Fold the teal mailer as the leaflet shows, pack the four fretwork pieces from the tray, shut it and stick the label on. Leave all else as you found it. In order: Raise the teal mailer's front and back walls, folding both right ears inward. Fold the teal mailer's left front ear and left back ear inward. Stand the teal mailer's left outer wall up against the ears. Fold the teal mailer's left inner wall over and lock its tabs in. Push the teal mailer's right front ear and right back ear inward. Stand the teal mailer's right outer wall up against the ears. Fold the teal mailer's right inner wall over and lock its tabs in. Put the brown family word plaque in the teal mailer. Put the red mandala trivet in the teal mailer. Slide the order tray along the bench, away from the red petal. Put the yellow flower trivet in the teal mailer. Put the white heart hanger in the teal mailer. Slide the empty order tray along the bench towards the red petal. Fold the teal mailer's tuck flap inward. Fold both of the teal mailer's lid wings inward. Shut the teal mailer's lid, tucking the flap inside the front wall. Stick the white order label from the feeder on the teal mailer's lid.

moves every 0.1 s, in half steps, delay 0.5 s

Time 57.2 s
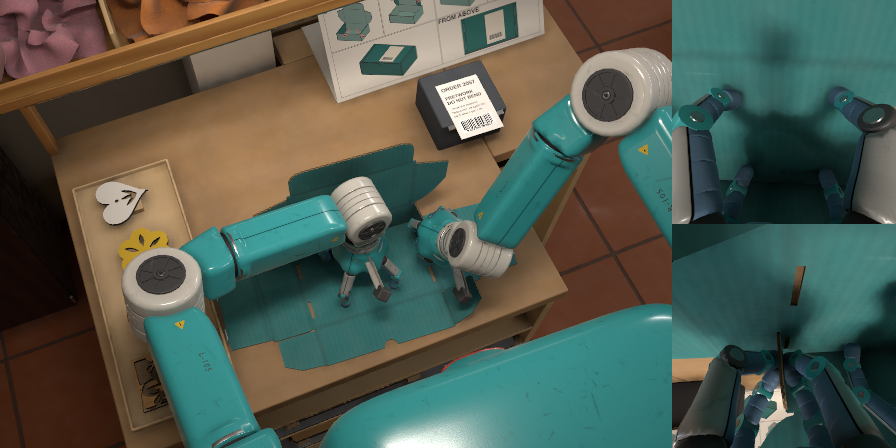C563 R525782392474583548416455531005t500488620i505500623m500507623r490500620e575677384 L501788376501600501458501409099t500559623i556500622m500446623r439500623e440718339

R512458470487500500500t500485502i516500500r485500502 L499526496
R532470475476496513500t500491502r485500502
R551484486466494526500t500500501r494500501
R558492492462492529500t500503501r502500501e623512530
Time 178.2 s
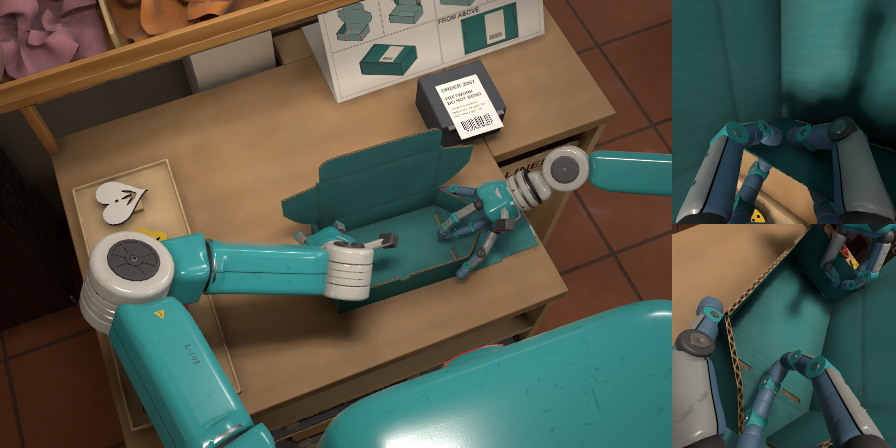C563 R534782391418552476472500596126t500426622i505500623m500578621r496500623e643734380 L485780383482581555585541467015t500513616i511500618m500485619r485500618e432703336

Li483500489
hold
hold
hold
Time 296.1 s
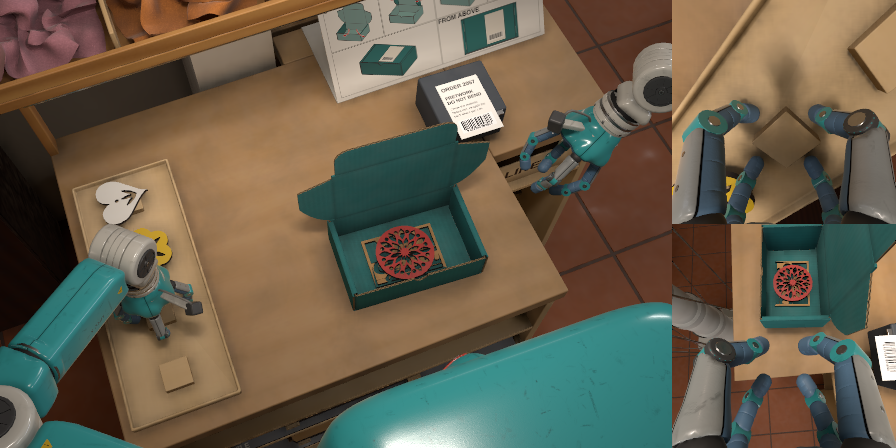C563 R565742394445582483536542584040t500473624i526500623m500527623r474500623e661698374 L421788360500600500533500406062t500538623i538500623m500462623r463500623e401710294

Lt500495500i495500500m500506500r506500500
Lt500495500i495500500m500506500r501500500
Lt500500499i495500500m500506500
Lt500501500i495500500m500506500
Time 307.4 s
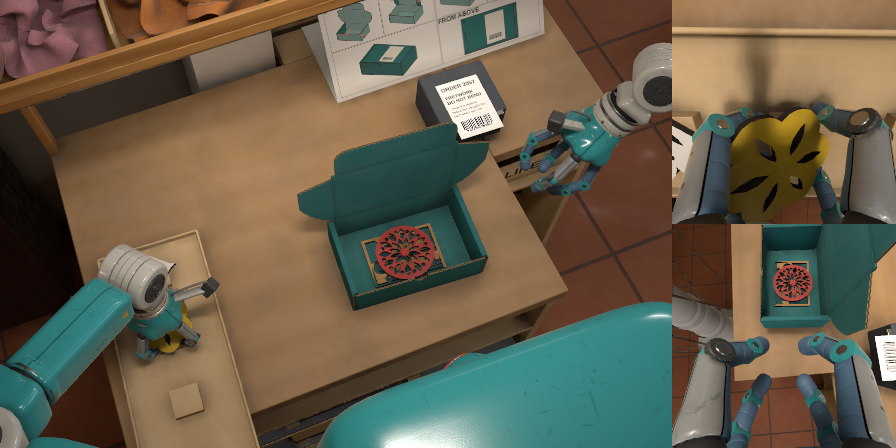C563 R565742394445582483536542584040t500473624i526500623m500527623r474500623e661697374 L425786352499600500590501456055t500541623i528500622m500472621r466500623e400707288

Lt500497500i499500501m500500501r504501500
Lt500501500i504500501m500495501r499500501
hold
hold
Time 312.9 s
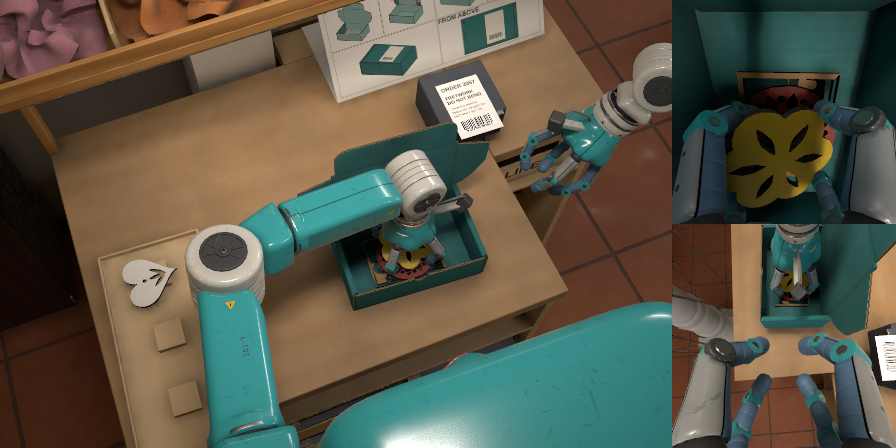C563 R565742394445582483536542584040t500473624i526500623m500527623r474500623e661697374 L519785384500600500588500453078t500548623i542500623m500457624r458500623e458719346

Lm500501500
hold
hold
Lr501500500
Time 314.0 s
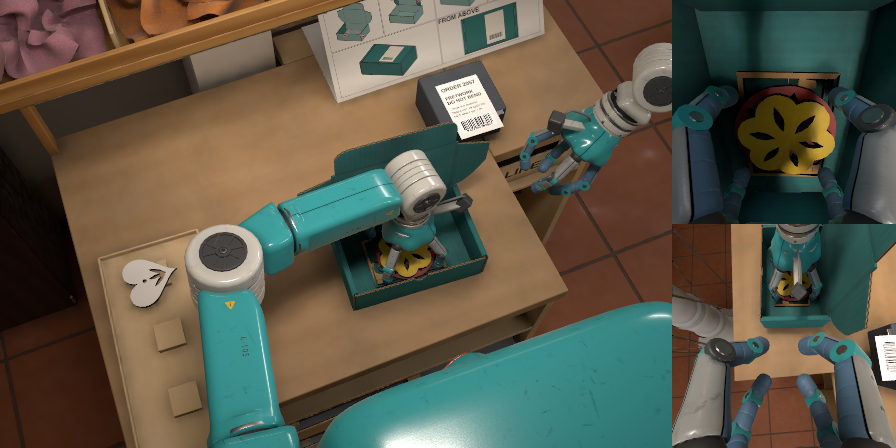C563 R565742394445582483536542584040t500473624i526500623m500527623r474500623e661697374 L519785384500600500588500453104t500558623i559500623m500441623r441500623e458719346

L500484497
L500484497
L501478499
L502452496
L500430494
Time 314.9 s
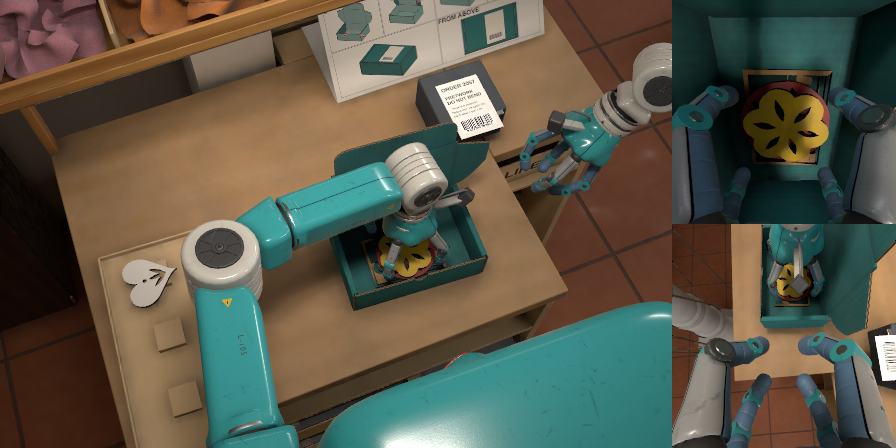C563 R565743394445582483536542584040t500473624i526500623m500527623r474500623e661697374 L519777384500600500588500453104t500558623i559500623m500441623r441500623e457714347

L494494497t500505500i504500500m500496500r496500500
L464478485t500507500i506500500m500493500r493500500
L432464473
L419472472t500503500
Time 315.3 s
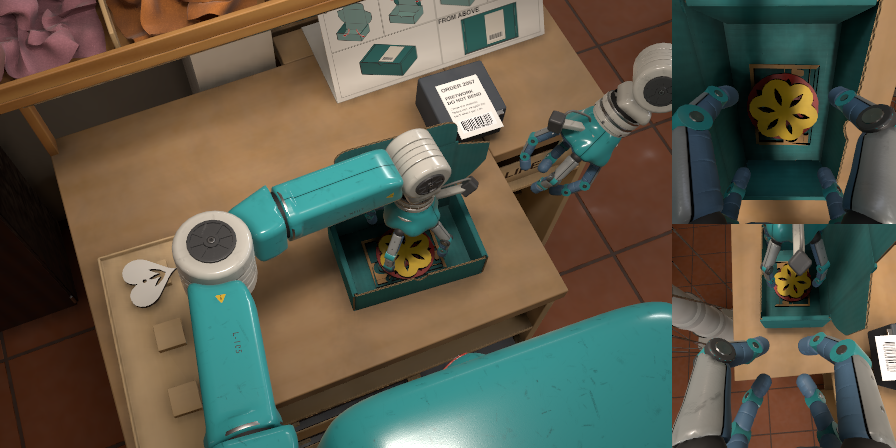C563 R565743394445582483536542584040t500473624i526500623m500527623r474500623e661697374 L519771384500600500588500453104t500558623i559500623m500441623r441500623e456711347

L420488473
L422496475
L422496475
L422496475
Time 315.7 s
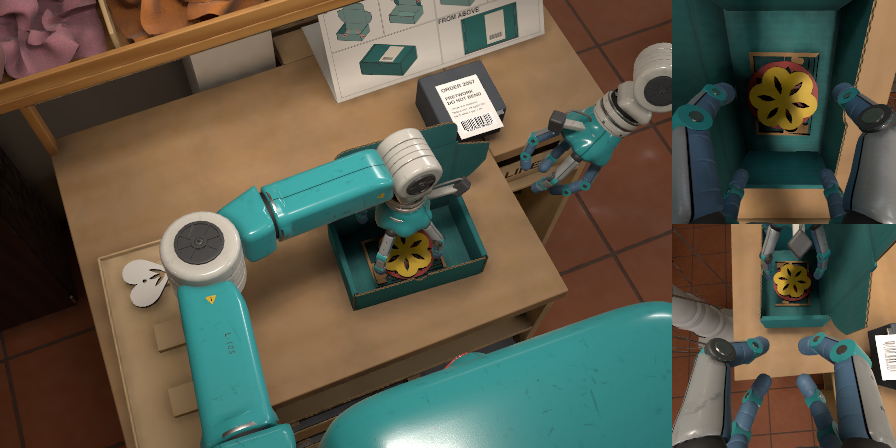C563 R565743394445582483536542584040t500473624i526500623m500527623r474500623e661697374 L511767381500600500588500452116t500565623i564500623m500435623r435500623e448708345

L422496475
L422496475
L420496476
L419504480
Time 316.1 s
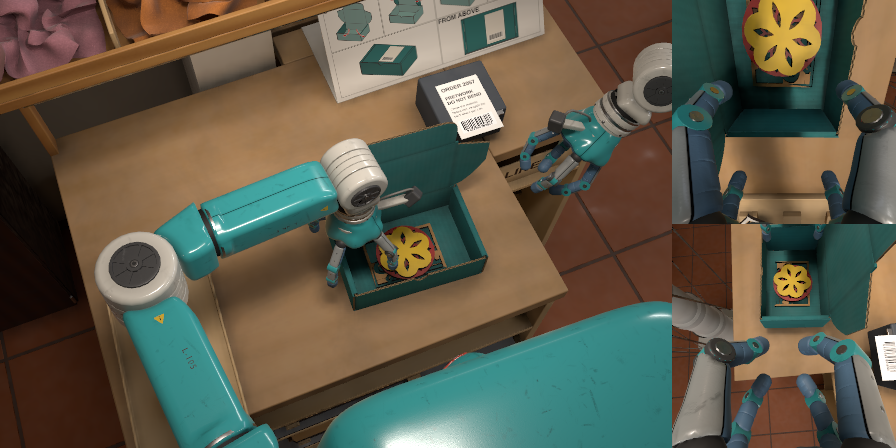C563 R565743394445582483536542584040t500473624i526500623m500527623r474500623e661697374 L493766376500600500588500452118t500566623i565500623m500434623r434500623e432707336

L416512483
L414516484
L414516484
L414516484
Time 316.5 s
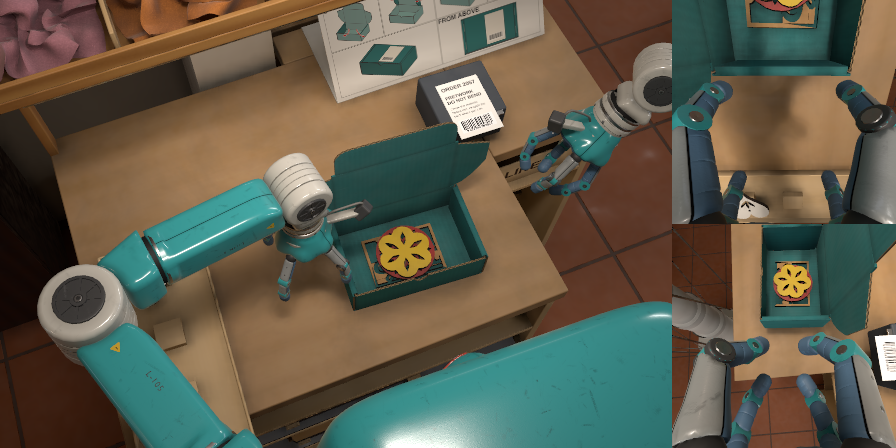C563 R565742394445582483536542584040t500473624i526500623m500527623r474500623e661697374 L476765370500600500588500453118t500566623i565500623m500434623r434500623e419706325

L413514486
L411510493
L412504502500496500500
L411502507
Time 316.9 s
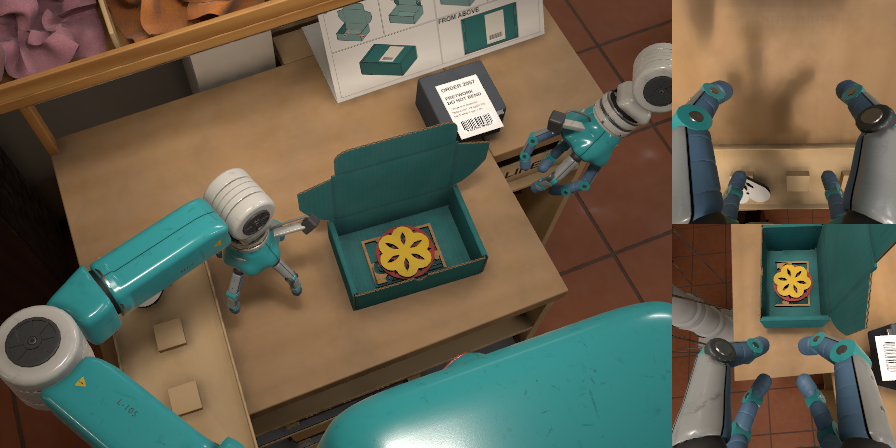C563 R565742394445582483536542584040t500473624i526500623m500527623r474500623e661697374 L457769367500600500588500452118t500566623i565500623m500434623r434500623e410706313

L409502508500496500500e491490478
L409502508501496501500
L416500507501496501500
L449500501
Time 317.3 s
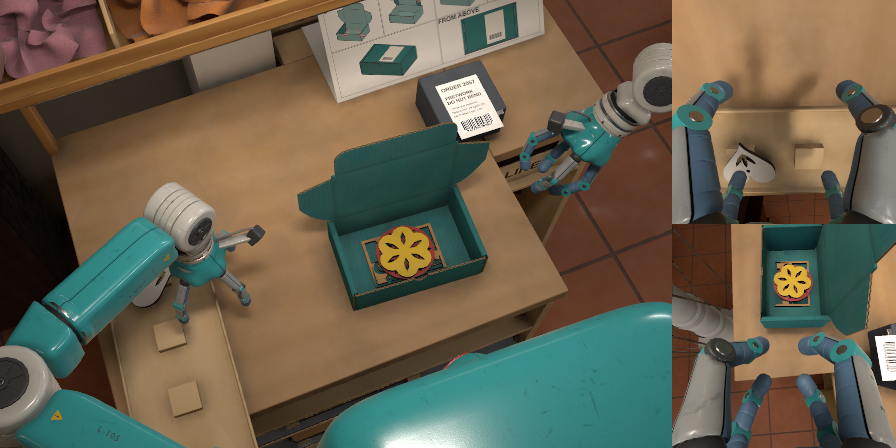C563 R565742394445582483536542584040t500473624i526500623m500527623r474500623e661697374 L438772366500600500589500453118t500566623i565500623m500434623r434500623e404705303

L483498499
hold
hold
hold
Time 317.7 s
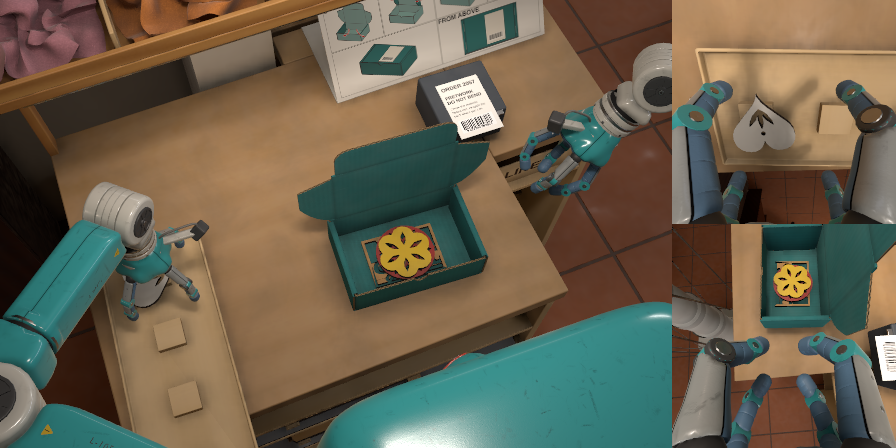C563 R565742394445582483536542584040t500473624i526500623m500527623r474500623e661697374 L418773368500600500590500456118t500566623i565500623m500434623r434500623e403704298

hold
L498504504500496500500t500491500i491500500m500509500r508500500
L495510510500492500500t500487500i487500500m500512500r512500500
L493514510500490500500m500512500r512500500
L493514510500490500500t500494500m500505500r505500500
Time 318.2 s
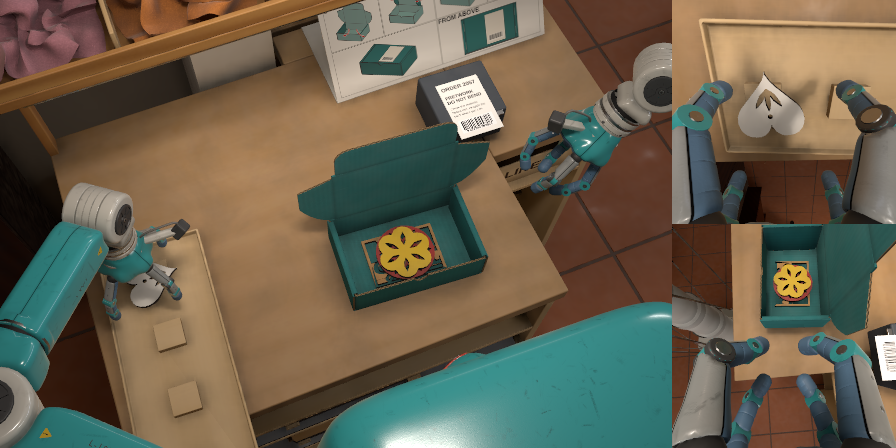C563 R565742394445582483536542584040t500473624i526500623m500527623r474500623e661697374 L416773368500600501590500456118t500566623i565500623m500434623r434500623e402704298

L493512510500492500500t500501500
L494514508500492500500t500498501i486500500m500513500r513500500
L496528504t500503500i499500500m500502500r502500500
L499542501t500497500i496500500m500505500r505500500
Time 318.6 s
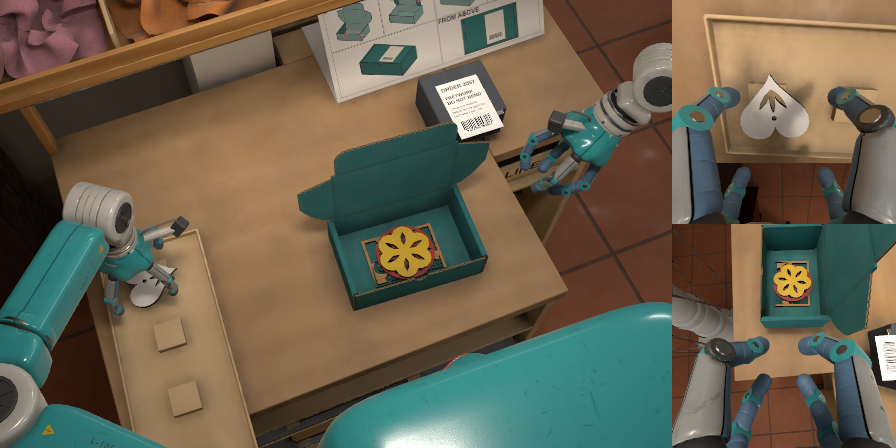C563 R565742394445582483536542584040t500473624i526500623m500527623r474500623e661697374 L415775370500600500592500461096t500554623i554500623m500445623r445500623e403706300

L500540500t500499499i506500500m500495500r496500500
L499530499
L500514500
L501504499
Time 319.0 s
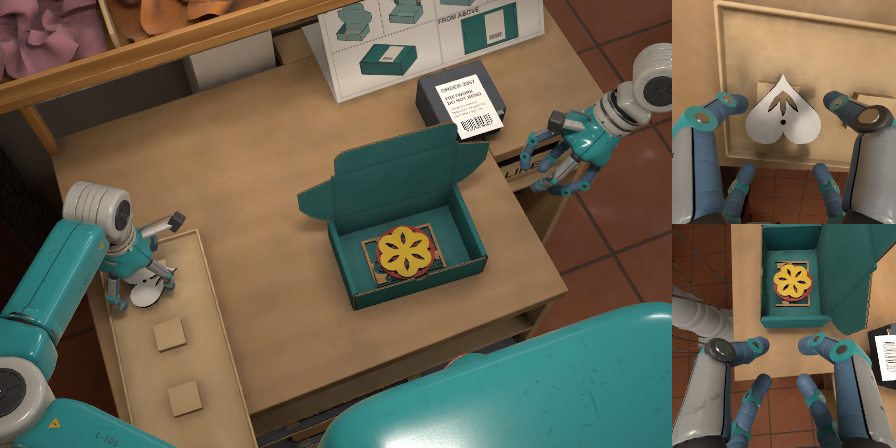C563 R565742394445582483536542584040t500473624i526500623m500527623r474500623e661697374 L413781372500600500594500466088t500554624i547500623m500452623r452500623e404708302

hold
hold
hold
hold
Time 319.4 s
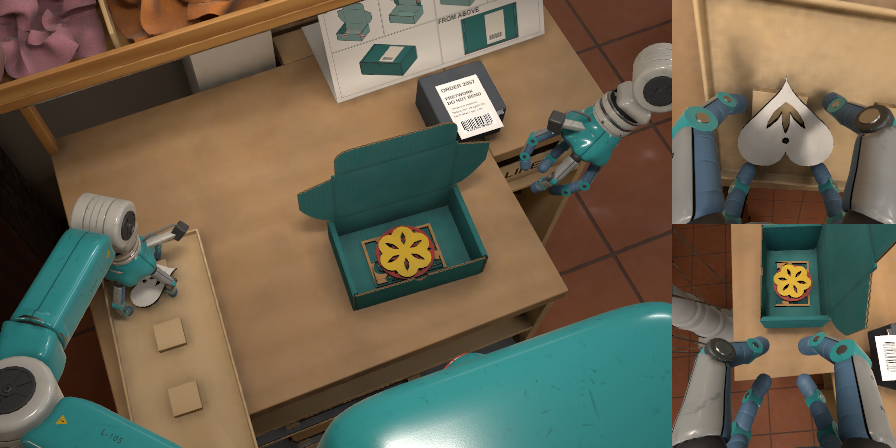C563 R565742394445582483536542584040t500473624i526500623m500527623r474500623e661697374 L413787372500600500594500466090t500552623i551500623m500449623r449500623e405712303

L500496497
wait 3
Lt500490500i491500500m500508500r508500500
Lt500486500i488500500m500512500r511500500
Li488500500m500512500r511500500
Lt500489500i501500500m500512500r512500500
Lt500497500i499500500m500502500r502500500
Lt500496499i490500499m500507498r507500498
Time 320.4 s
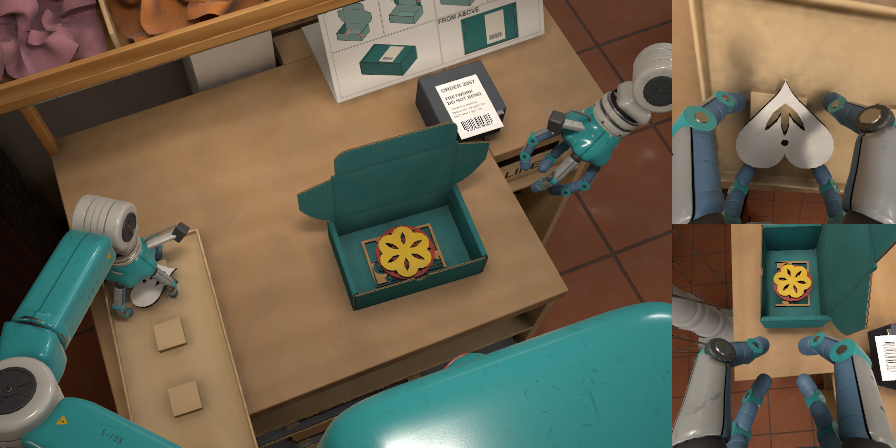C563 R565742394445582483536542584040t500473624i526500623m500527623r474500623e661697374 L413787372500600500594500466087t500550623i550500623m500450623r450500623e405712303

Lt500493498i481500497m500513497r513500497
Lt500489497i477500495m500518495r518500495
Li482500495m500513496r513500496
Lt500485496i477500494m500512496r513500496
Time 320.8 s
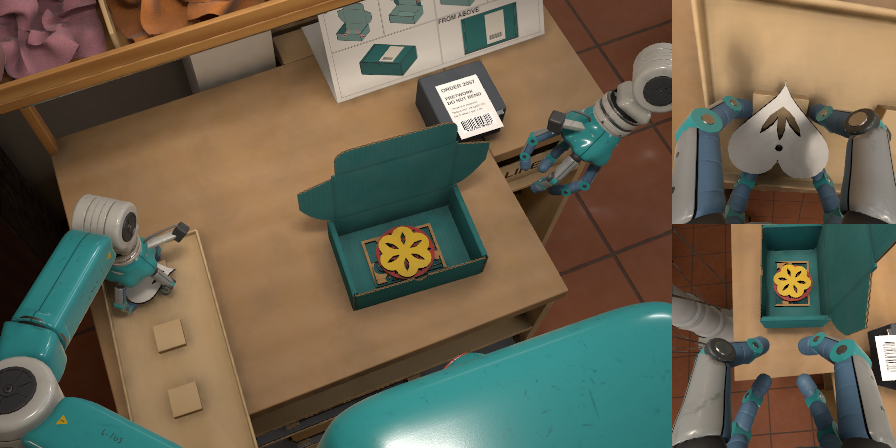C563 R565742394445582483536542584040t500473624i526500623m500527623r474500623e661697374 L413787372500600500594500466061t500536623i545500623m500462623r462500624e405712303

Lt500485496m500507498r507500498
L501494499
Lm500502500
hold
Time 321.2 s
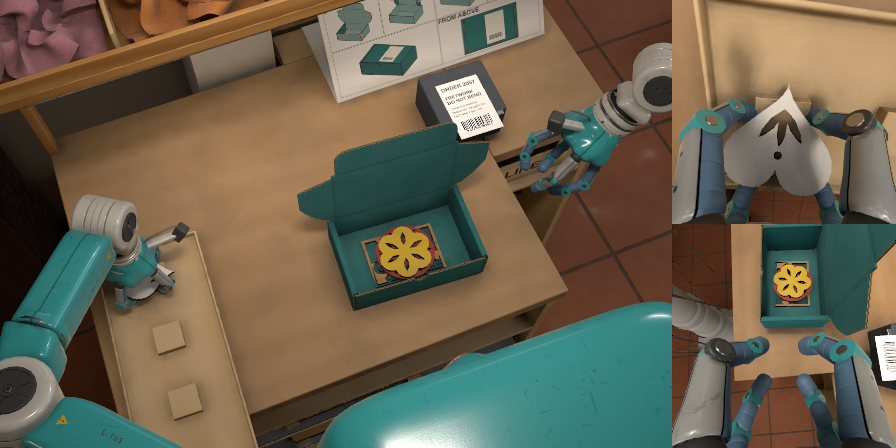C563 R565742394445582483536542584040t500473624i526500623m500527623r474500623e661697374 L413787372500600500594500466044t500534622i539500623m500477619r477500619e405712303

hold
hold
hold
L500494497
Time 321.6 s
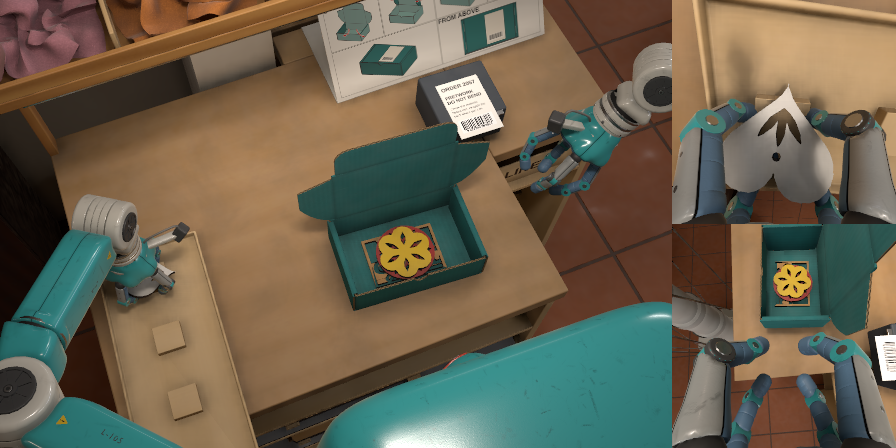C563 R565742394445582483536542584040t500473624i526500623m500527623r474500623e661697374 L413787372500600500594500466036t500533622i539500623m500484617r483500618e405712303

L500492497
L501492499
L501492499
L500492500
L500488500
L501484499i477501494
L501472499
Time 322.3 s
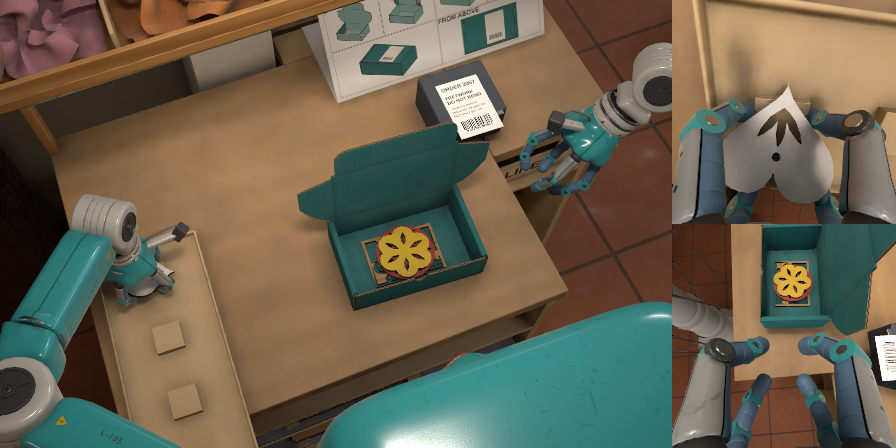C563 R565742394445582483536542584040t500473624i526500623m500527623r474500623e661697374 L413786372500600500594500466036t500533623i539500623m500484617r484500617e405712303

L501454499i477501494
L500456497i477501494
L500478497t500488497i480500494m500504499r504500499
Lt500499502i499500502m500497503r497500503
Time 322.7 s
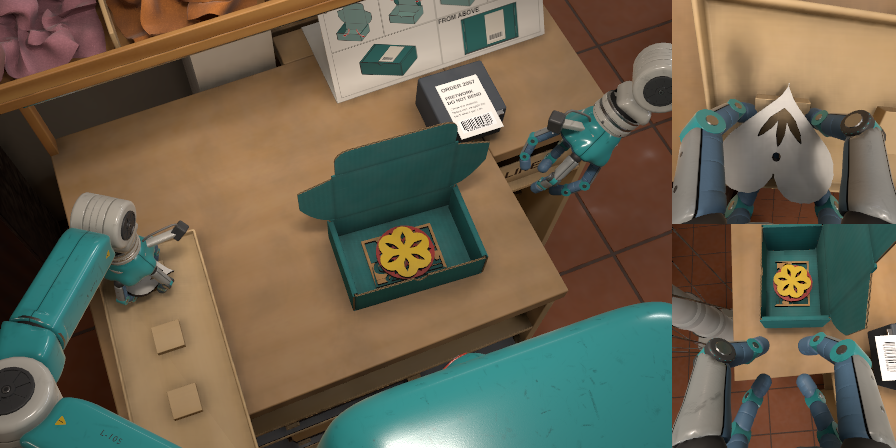C563 R565742394445582483536542584040t500473624i526500623m500527623r474500623e661697374 L413785372500600500594500466036t500533623i539500623m500484617r484500617e404711302

Lt500506503i508500504m500487505r488500505
L501496499
L507494493500504500500
L517488486500512500500t500504501i501500501m500495502r495500502
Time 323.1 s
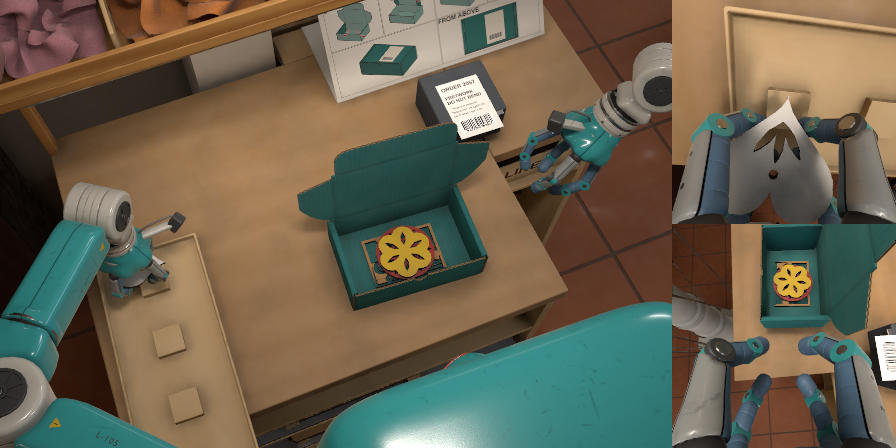C563 R565742394445582483536542584040t500473624i526500623m500527623r474500623e661697374 L414778372500600500594500466025t500522619i523500619m500484618r483500618e404708301

L525484482500518500500m500498501r497500501
L528482480500520500500
L540484482500514500500
L560484488500506500500
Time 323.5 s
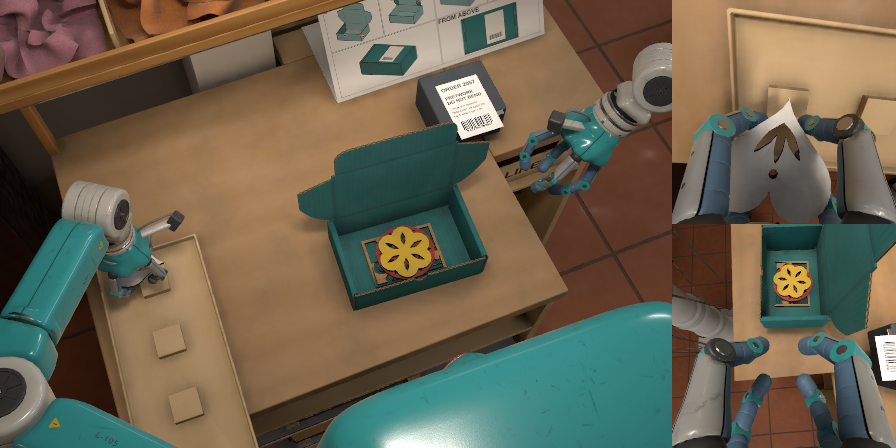C563 R565743394445582483536542584040t500473624i526500623m500527623r474500623e661697374 L414777372500600500594500465041t500527622i530500623m500472622r473500622e404707301

L575484493
L584484493
L582484492500500500500
L581484493
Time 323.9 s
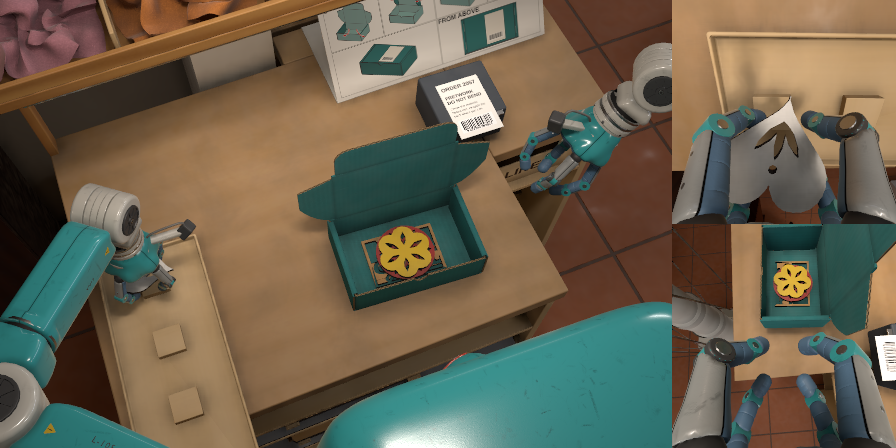C563 R565742394445582483536542584040t500473624i526500623m500527623r474500623e661697374 L419775368500600500589500454046t500530623i530500624m500470623r470500623e403705299

L585484497
L590482506e527498549
L594482513e535494561
L596484515e539498562
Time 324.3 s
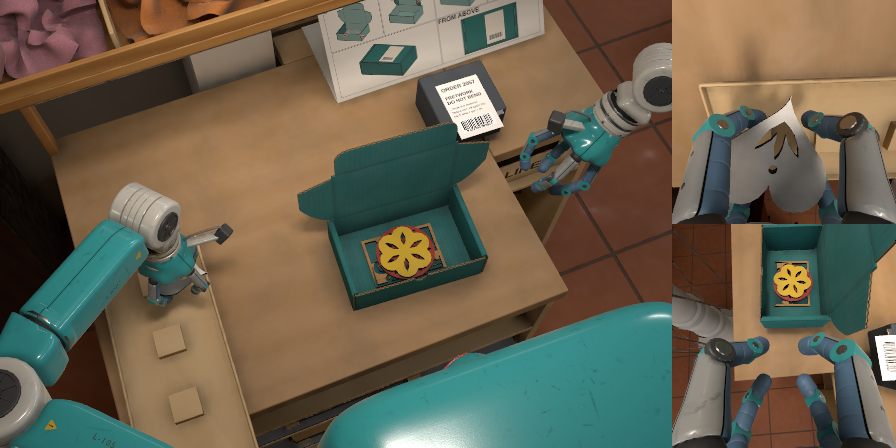C563 R565743394445582483536542584040t500473624i526500623m500527623r474500623e661697374 L436772366500600500588500453046t500530623i530500624m500470623r470500623e404705303

L596484512e542504560
L594478516e547500560
L596488518e556504563
L600494525e566508565
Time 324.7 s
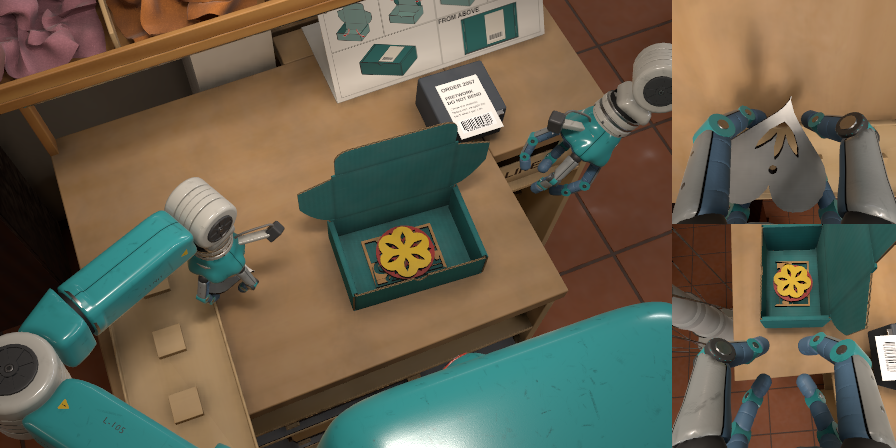C563 R564742394445582483536542584040t500473624i526500623m500527623r474500623e661697374 L455768367500600500588500453046t500530623i530500624m500470623r470500623e410704313

L601498529
L601502529
L602502528
L602500528
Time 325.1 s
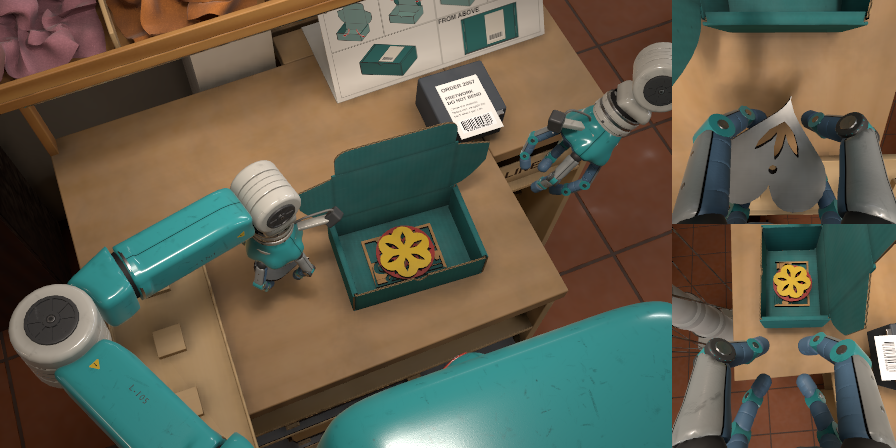C563 R565743394445582483536542584040t500473624i526500623m500527623r474500623e661698374 L475766370500600500588500453046t500530623i530500624m500470623r470500623e421705327

L587504526
L563514518
L545518513
L539518513
